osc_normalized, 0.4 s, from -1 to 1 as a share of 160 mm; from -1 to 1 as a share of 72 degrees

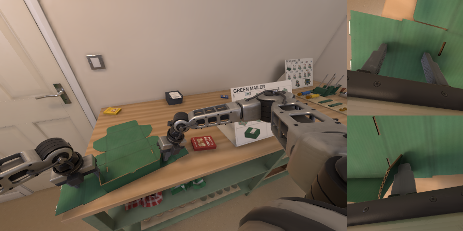R 412 -162 23, 10 31 -95, -1 -95 -31, 0. L 472 144 16, 14 0 -99, -1 -100 0, 65. Base. Head -29 35. Camera 114 -43 484, 72 -39 -58, -48 -88 0

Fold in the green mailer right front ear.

[0.058, 0.320, 0.000, 0.004, 0.096, 0.032, 1.00, 0.000, 0.000, 0.000, 0.000, 0.000, 0.000, -0.20, 0.000, 0.000, 0.000, 0.000, 0.000]
